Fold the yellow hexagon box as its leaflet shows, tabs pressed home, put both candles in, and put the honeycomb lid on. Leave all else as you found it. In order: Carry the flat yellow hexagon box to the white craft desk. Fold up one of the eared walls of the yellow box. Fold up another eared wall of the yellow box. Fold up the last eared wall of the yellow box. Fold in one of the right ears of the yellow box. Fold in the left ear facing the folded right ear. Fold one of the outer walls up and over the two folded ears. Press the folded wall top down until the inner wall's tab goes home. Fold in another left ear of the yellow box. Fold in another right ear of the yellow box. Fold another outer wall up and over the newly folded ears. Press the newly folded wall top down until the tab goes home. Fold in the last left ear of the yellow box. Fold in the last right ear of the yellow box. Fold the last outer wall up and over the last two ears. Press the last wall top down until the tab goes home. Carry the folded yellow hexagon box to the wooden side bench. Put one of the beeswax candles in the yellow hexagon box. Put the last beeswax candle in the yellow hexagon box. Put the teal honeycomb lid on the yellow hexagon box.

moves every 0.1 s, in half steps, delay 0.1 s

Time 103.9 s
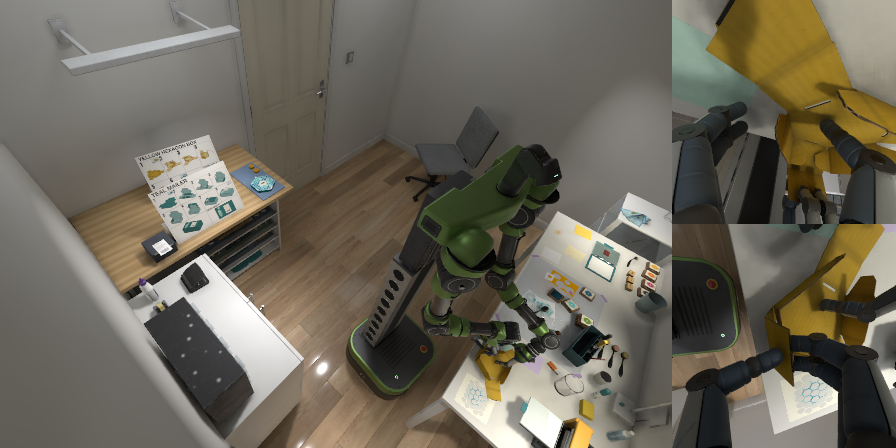C549 R714863382522595479571470437003t500490628i512510631m488510632e630792384 L740875383457586528458509410080t500549645i512452647m488452647e716789440

R448468544478500474500t500488501i500512500m500512500
R433474557478500474500t500487502i500513500m500513500
R430478560479500476500t500490501
R448486544484500482500
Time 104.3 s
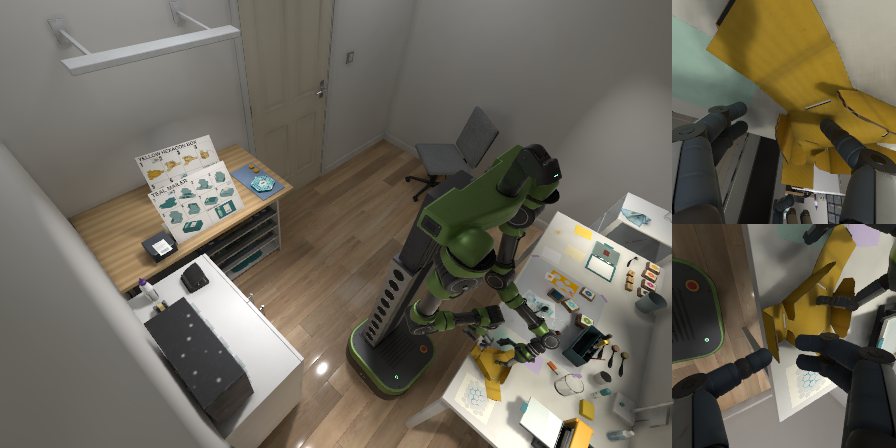C549 R705857390536587467565451442026t500478629i512521631m488521631e614793384 L740875383458586528458509410081t500549645i512452647m488452647e716789440

R473492523t500498500
hold
R498500501
hold
